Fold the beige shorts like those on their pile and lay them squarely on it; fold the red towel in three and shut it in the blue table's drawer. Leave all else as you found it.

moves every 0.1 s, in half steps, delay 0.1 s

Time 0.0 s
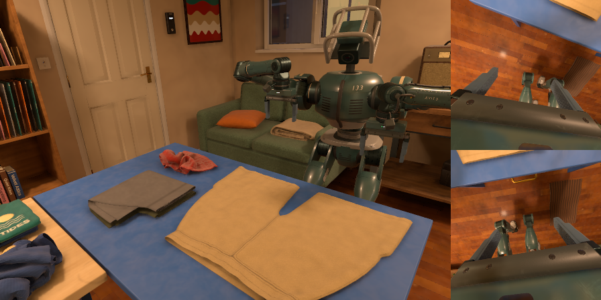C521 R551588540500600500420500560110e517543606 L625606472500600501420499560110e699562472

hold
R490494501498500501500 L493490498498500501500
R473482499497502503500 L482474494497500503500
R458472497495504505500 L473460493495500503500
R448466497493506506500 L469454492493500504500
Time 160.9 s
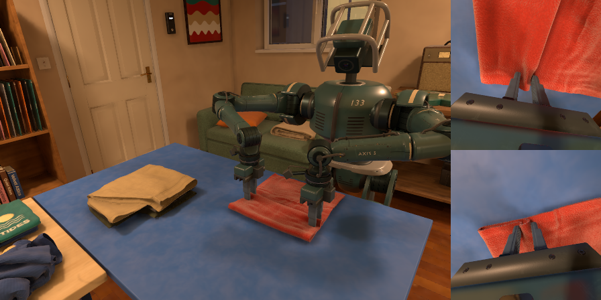C521 R513632462500600500566500575023e492565533 L556632422500600500566501575023e629566406

hold
R501502502 L502502501
hold
R501500502500500500492 L502502501499500498492
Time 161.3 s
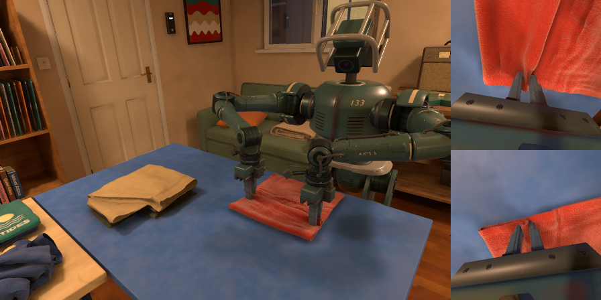C521 R513632463500600500566500575016e492565534 L556632423500600500566500575016e629567406

R501500502500500500492 L502502501499500498492
L502504501500500500495
R501504502 L502504501500500500495
L502504501500500500495
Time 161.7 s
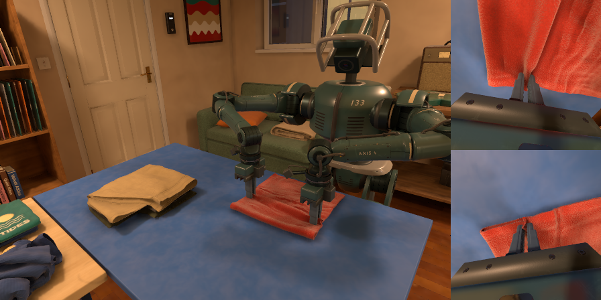C521 R513632463500600499566501575008e492565534 L556632423499600500566500575009e629566406

R501502502 L502504501499500498495
L502504499499500498495
hold
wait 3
R496496501507500494500 L502496499505500495500
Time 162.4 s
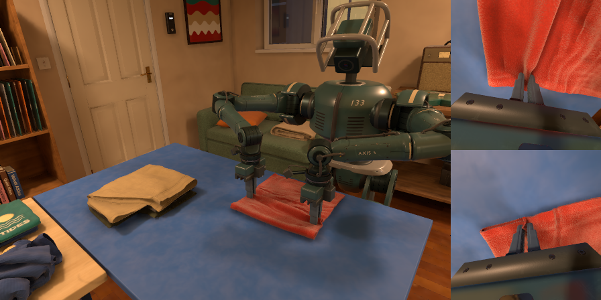C521 R513632463500600499566501575008e492565534 L556632423500600500566500575009e629566406

R495488497512500491500 L501488498512500491500
R495482495515500488500 L499482498515500488500
R497478495517500485500 L499478498517500485500
R497478497518500483500 L500480500518500483500
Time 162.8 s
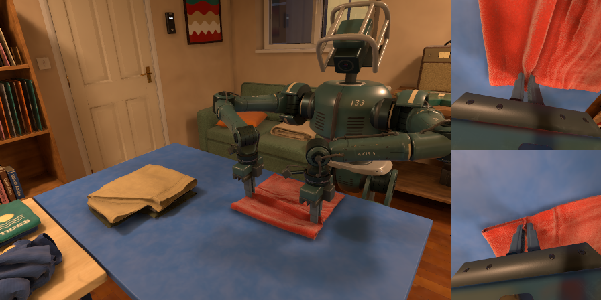C521 R513630462506600507566491575008e493565531 L557630423506600507566491575009e627567406

R498482499520500482500 L500484500522500480500
R499486498522500482500 L500486500522500480500
R500488500522500480500 L500488500522500480500
R500488500520500482500 L500488500522500480500
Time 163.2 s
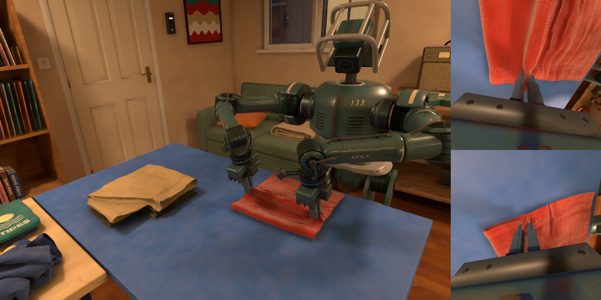C521 R512626462519596522563471572008e495566524 L557626423519596522563471572008e621568409

R500490500520500482495 L500490500522500482500
R502492501518498483500 L502494501520500482500
R502496501519498485500 L502496501518500483500
R501498502517500487500e519504468 L501496502515500486500
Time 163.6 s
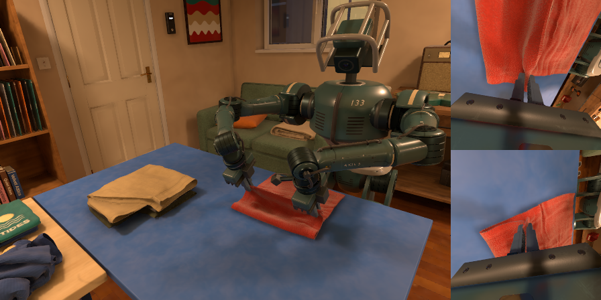C521 R512624462532588536558452566005e498568517 L557624423531588537558452566008e613571412

R501500502513500488500 L502498501512500489500
R501498502507500494500 L502500501508500492500
R500500500
hold
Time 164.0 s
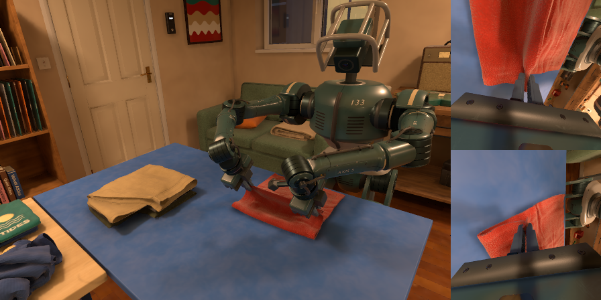C521 R512623462539581544553442561005e501569512 L557623423538582544554442561008e609573415

hold
R501508502505500495500e506504490 L502508499503500497500
R503516503510500491500e512506484 L502514501509500494500
R501520502510500491500e513508480 L501520502510502491500e479510514
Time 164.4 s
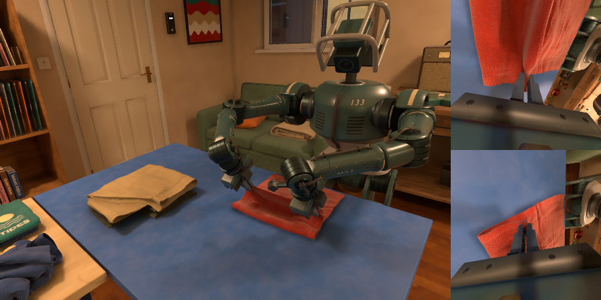C521 R512624462540580545553440561005e502569511 L557624423539580545553440561008e608573415

R500518500507500494500e513510480 L500518500508502492500e475506521
R497516497505500497500 L497516497507500494500e474502519
R497512495505500497513 L497512495505500497510e480498518
R498504501 L499504498
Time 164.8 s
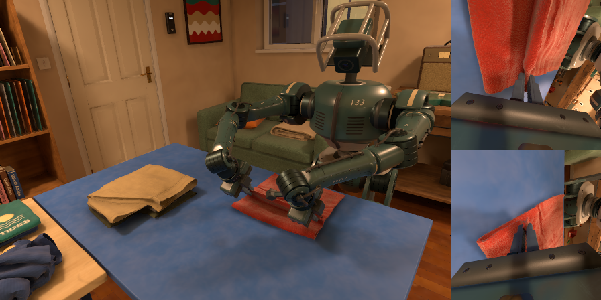C521 R512627462543576549550435557005e505571507 L557627423543576549550434557008e603575419

R503496505502500499519 L503494503499500498512
R506492507500500500500 L506492507
R508490506500500500515 L506490509500500500515
R506490507e494484510 L506492509
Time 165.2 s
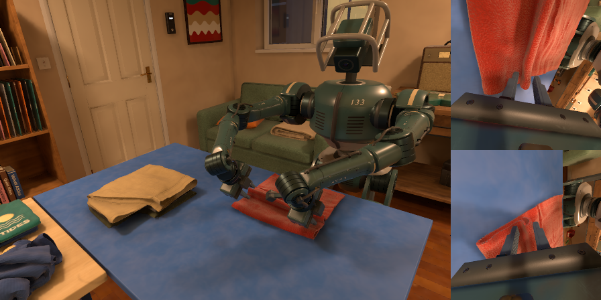C521 R513628463544574550549433556030e505572507 L557627423544574550549433556030e603574419

R506490507500500500511 L506490509500500500511
R506492507 L506492507
R505494505 L505494505
R503496503
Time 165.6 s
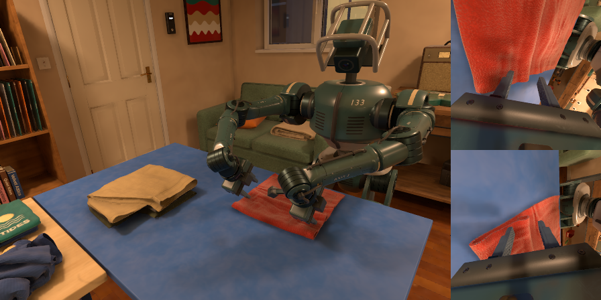C521 R514626464544574550549433556050e503569509 L559626425544574550549433556049e606573417

hold
hold
R500492500497500503497 L501492502497500505500
R502482501494500508500 L503482503494500508496
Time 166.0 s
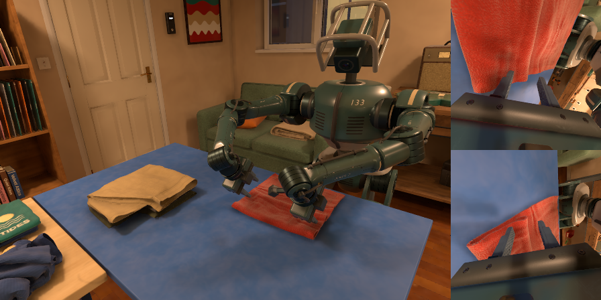C521 R514625465544574550549433556050e503569509 L559625425544574550549433556049e606572417

R503476505490498511500 L505474505492498510500
R506476507491498513497 L504474507491498513494
R509476510491500513500 L506476509489500513500e535466483
R511478512489500513500 L509478512489500513500e537466484
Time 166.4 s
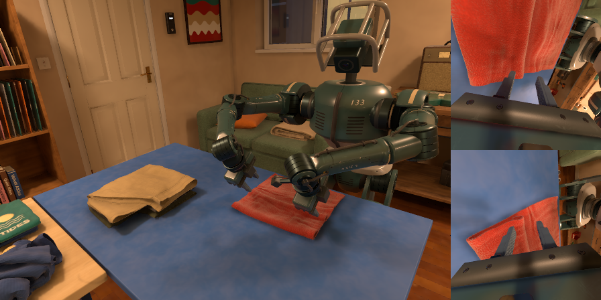C521 R515621465539579547552439560044e501563514 L560621426539579547552439559043e612567413

R510484514487498514500 L510486514489498513500e537474484
R512492515487498514495 L512492515487498514496e542476485
R515498519487500512500 L515496519485500514500
R519500524485500512500 L519500524485500514500
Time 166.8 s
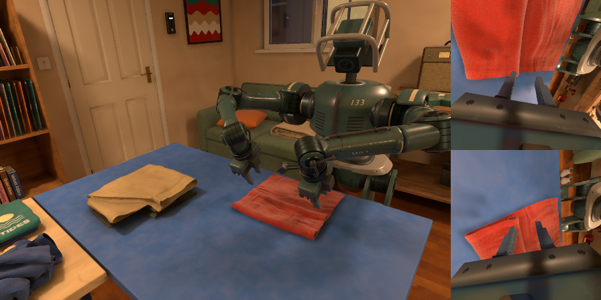C521 R517617468530587540558451565040e498558521 L561617429530587540558450565039e620561410

R524500529483500513500 L522502529485500512500
R527502532483500513496 L525502533483500513496
R528502536483500513500 L528502536483500513500
R531502539485500512500e492482548 L531502537485500512500
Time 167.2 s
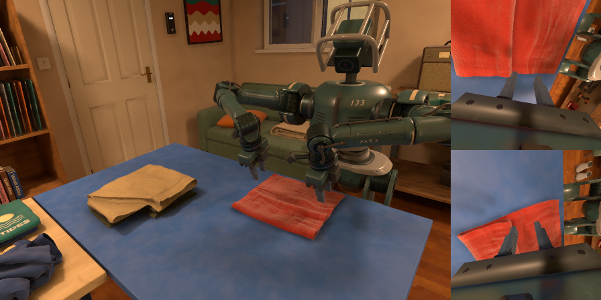C521 R522617473521594528562465570035e494554532 L566617435521593529562465570035e629557407

R535504540485500512500e494482547 L533502541485500512500
R536506544484502510496 L536504542484500510495
R537506546484500510500 L536506544484500510500e519474503
R536506544486500510500 L534506545486500510500
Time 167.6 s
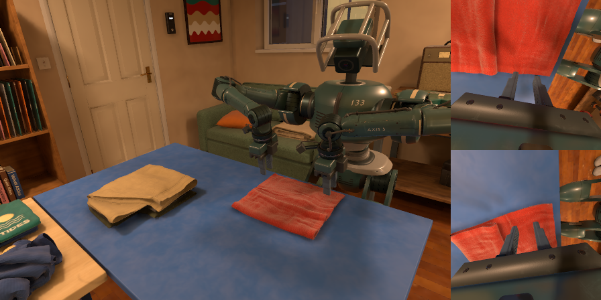C521 R530618483511598514565482574031e493551543 L574618444511598515565482574030e635553406

R536506544488500509500 L534506545488500509500
R533506541488500509495 L533506541488500509496
R531506539490500509500 L531506537490500509500
R528506534491500506500 L527506532491500506500
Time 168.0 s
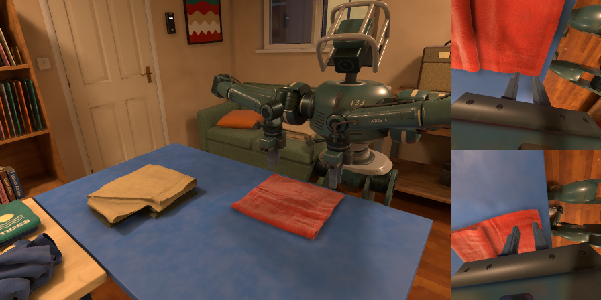C521 R537619492504600505566494575027e492550550 L580619453504600506566493575026e638548407

R515504519 L515504519495500503500
R506502507 L504502507
hold
hold
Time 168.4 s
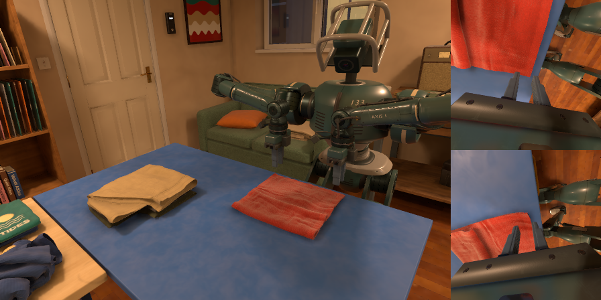C521 R542620498500600500566500575026e492550552 L585620459500600500566500575026e637547408

R495522497 L499522498
R491544496e496514491 L499544498
R493548498 L499546498
R498540501 L501538498
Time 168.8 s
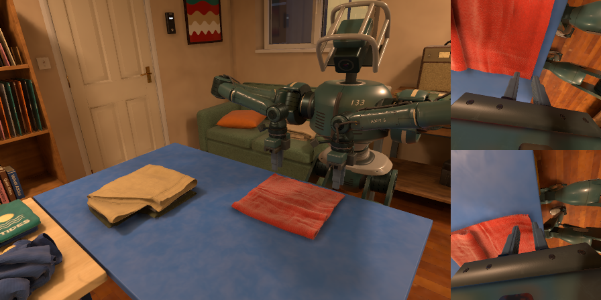C521 R541625497500600500566500575026e492552551 L585625458500600500566500575026e636549407

R498530501 L500530500
R500524500 L500524500e494506500
R500518500 L500518500
R500514500 L500514500
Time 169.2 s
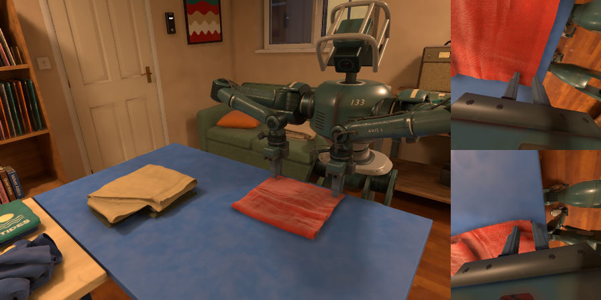C521 R541632497501600500566500575026e491555549 L585632458500600500566500575026e634552407

R499512498 L500512500
R500512500 L500512500
L500512500
hold
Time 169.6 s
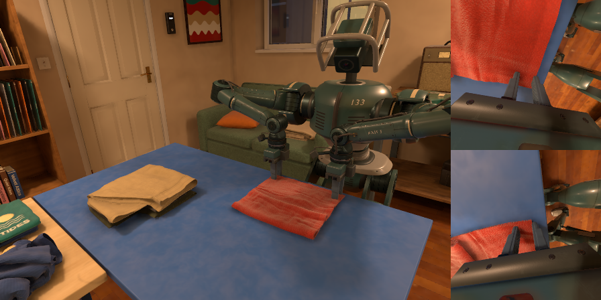C521 R541633497500600500566500575026e491556549 L585633458500600500566501575026e633553407

hold
R498510499500500500494 L499512498502500499494
R497510497500500500490 L498512499502500499490
R497510497502500499490 L497512497499500498490
R498512499502500499491 L499512498499502498491
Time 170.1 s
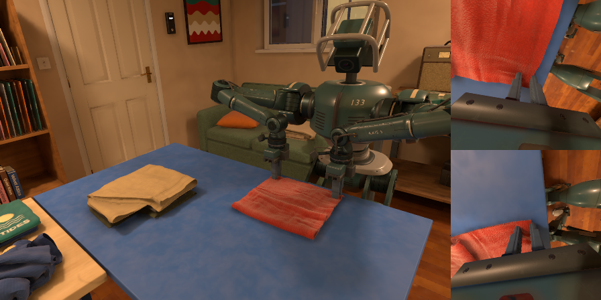C521 R540633497500600499566501575015e491556549 L584633458499600500566501575017e634553407

R496510499502500499492 L499512496500500500492
R498510501 L499512498501500498495
R498512499 L499512496501500498495
R496510499 L499512496
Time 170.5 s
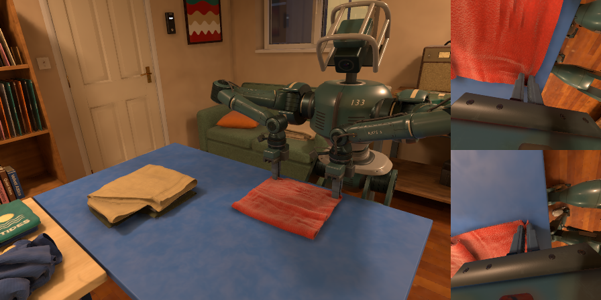C521 R540633496500600499566501575006e491556548 L584633458500600500566500575008e633553407

hold
hold
R495496495500502500500 L496498493
R492480492 L493482489498500501500
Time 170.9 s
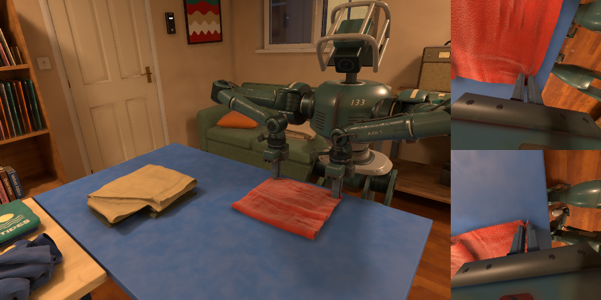C521 R540633496500600500566500576006e491556548 L584633457500600500566500575008e633553407

R489468490499500502495 L491468490
R491460490 L493460489497500503500
R491456490497500503500e505476511 L491458488
R489454488e507472513 L491456488496500501500
